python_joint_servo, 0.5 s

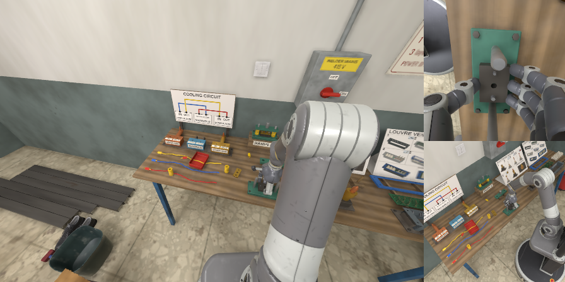R joints 12 19 -10 122 -5 45 -23, 477 -160 51, 3 0 -100, 96 -26 2, 44, tips 0 -35 175, 30 32 178, 0 32 178, -30 32 178. Torso joints 665. Base. Camera 26 154 746, 78 -2 -63, -3 -100 0
arm.servo_j([0.217, 0.323, -0.176, 2.131, -0.094, 0.781, -0.405])
arm.gripper.move(0.044)
arm.move_thumb(0.000, -0.035, 0.175)
arm.move_index(0.030, 0.032, 0.178)
arm.move_middle(0.000, 0.032, 0.178)
arm.move_ring(-0.030, 0.032, 0.178)
torso.move(0.665)
base.move(0.000, 0.000, 0.000)

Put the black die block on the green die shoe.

arm.servo_j([0.219, 0.337, -0.173, 2.138, -0.081, 0.757, -0.402])
arm.gripper.move(0.029)
arm.move_thumb(0.000, -0.025, 0.172)
arm.move_index(0.030, 0.026, 0.176)
arm.move_middle(0.000, 0.026, 0.176)
arm.move_ring(-0.030, 0.026, 0.176)
